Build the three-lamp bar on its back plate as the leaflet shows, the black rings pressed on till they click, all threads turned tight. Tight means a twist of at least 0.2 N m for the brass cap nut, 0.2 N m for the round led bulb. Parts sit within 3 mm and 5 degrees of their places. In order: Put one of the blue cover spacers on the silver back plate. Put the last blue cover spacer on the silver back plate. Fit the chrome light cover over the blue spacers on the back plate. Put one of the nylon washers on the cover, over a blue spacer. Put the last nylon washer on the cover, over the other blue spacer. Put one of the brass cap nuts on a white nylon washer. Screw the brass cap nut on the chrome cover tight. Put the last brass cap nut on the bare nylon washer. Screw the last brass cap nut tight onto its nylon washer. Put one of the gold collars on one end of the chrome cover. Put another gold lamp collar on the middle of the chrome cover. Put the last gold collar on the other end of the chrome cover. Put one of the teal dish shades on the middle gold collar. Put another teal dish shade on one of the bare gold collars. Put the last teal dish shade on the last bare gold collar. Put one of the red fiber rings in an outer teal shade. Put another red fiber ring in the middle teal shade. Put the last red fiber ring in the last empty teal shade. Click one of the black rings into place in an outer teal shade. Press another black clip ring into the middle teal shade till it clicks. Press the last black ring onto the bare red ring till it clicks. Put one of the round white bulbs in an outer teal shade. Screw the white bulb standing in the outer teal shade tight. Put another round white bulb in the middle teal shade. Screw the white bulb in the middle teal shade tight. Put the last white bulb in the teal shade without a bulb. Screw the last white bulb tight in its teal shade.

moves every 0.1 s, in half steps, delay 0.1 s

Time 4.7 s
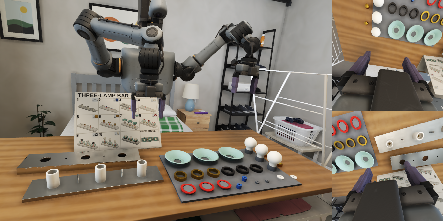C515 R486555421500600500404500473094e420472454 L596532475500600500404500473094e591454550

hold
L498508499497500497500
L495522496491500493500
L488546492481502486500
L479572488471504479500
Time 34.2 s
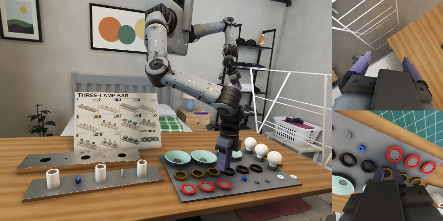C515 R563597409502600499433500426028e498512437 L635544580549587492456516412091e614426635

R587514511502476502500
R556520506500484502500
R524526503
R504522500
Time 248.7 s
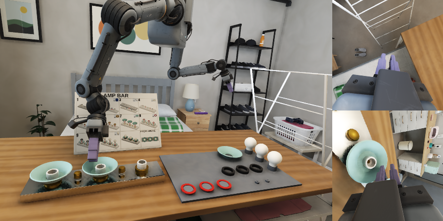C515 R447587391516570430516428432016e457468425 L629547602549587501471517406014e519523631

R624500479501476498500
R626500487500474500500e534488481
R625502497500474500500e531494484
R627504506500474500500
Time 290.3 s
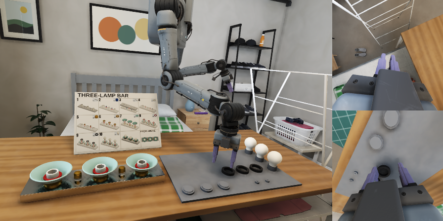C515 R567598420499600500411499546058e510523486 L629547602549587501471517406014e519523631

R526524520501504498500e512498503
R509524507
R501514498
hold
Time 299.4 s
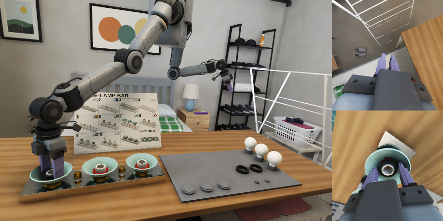C515 R413598386500600500413500549058e461504452 L629547602549587501471517406014e519523631

hold
R499488502
R499472502
R504460501
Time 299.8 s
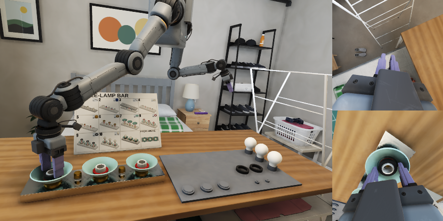C515 R413597386500600500413500549058e462505453 L629547602549587501471517406014e519523631

R513454499
R541468501
R574486504
R604498506
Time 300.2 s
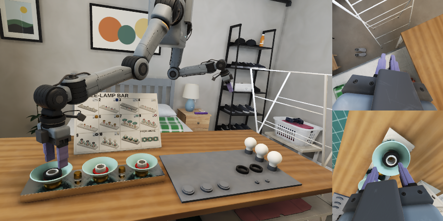C515 R419588386500600500413500549058e467511458 L629547602549587501471517406014e519523631

R621502507
R626506508
R626506510
R627506513
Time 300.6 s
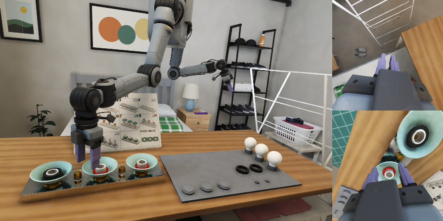C515 R441588388499600500413500549058e482519468 L629547602549587501471517406014e519523631

R627504515
R626504518
R623506520
R623506520
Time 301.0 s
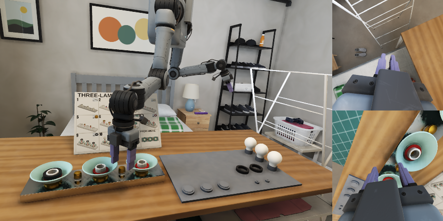C515 R473589392499600500413499549058e492523478 L629547602549587501471517406014e519523631

R623504522
R622504526
R623506528
R622508530
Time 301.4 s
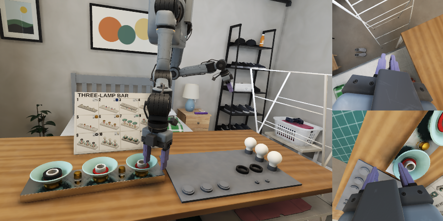C515 R497590396499600500413499549058e497524486 L629547602549587501471517406014e519523631

R620508531
R619508533
R621510536
R620512538
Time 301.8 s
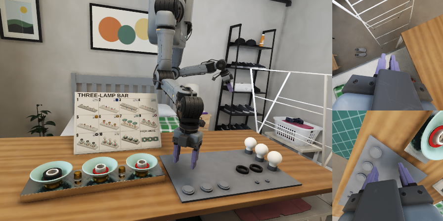C515 R523592403499600500413499549058e499525489 L629547602549587501471517406014e519523631

R618512539
R617510541
R617510543
R616512545
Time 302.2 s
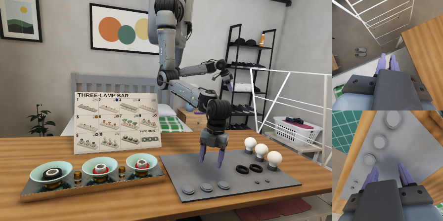C515 R550594412499600500413499549058e504524487 L629547602549587501471517406014e519523631

R615512549
R615512551
R611512550
R592514542e550488493
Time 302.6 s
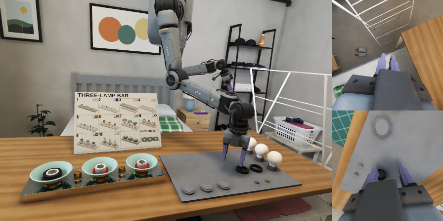C515 R579597424499600500413499549058e515522485 L629547602549587501471517406014e519523631

R570516532e541488495
R536522518
R514526508
R501520502
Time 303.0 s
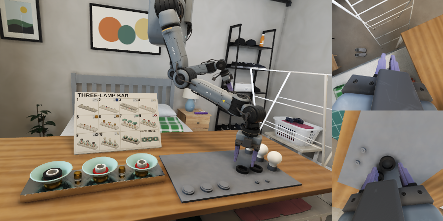C515 R591602430500600500413499549058e525520483 L629547602549587501471517406014e519523631

hold
hold
hold
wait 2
R500510500498502499506
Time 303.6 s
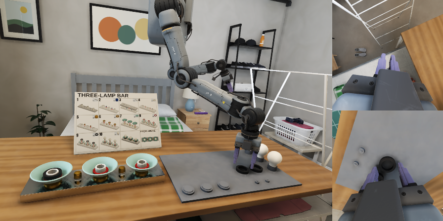C515 R591603430500600500413500549058e526519483 L629547602549587501471517406014e519523630

R500520500
R499524502500500500500
R502520501
R502512499
